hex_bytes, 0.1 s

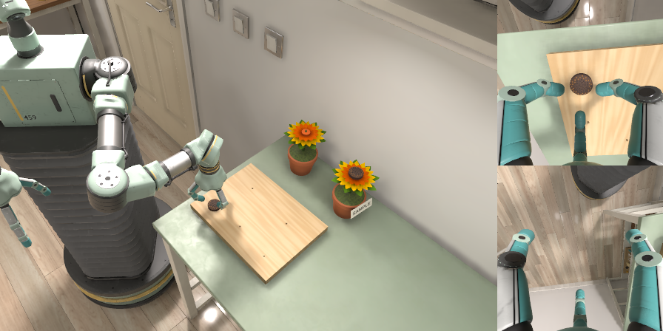R -542 764 517, 0 100 0, 100 0 3, 142, tips 0 -82 147, 71 41 147, -71 41 147. L -115 998 740, 0 100 0, 38 0 92, 51, tips 0 33 134, 29 -17 134, -29 -17 135. Base. Camera 1066, 0 75 66, 100 0 0

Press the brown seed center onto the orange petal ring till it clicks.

8008008008008008000008008008008008008008008008008017FD837800800800A45800800800800800800800800800800800800
